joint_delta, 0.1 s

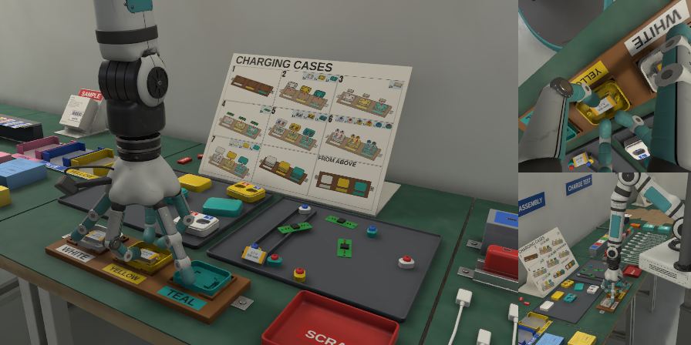R joints -29 43 131 1 5 6, 365 170 27, 0 0 -100, 93 38 0, 30, tips 0 -23 134, 109 -36 133, 14 18 133, -13 19 134, -107 -35 134. Torso joints 781. Base. Camera 136 -395 370, 57 74 -35, 79 -61 2

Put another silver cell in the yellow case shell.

R505480506493515470487t500508498i504499496m495494499r503494498l494499495 B500500500
